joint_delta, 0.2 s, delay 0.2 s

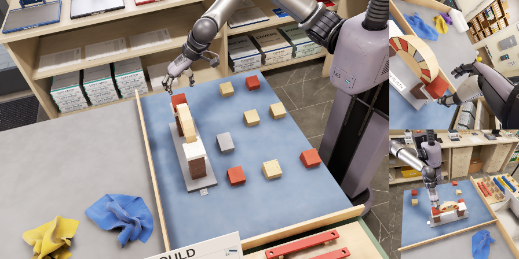R joints 141 36 34 85 -79 -53 47, 604 -234 233, -2 -9 -100, 98 -19 0, 60, tips 12 3 105, 20 75 105, 5 75 105, -8 34 52. Torso joints 750. Base. Camera 898 499 868, -27 -63 -73, -86 49 -10

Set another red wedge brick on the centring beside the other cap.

R547591569647553538248501t500500500i500500500m500500500r500501503 B500500500
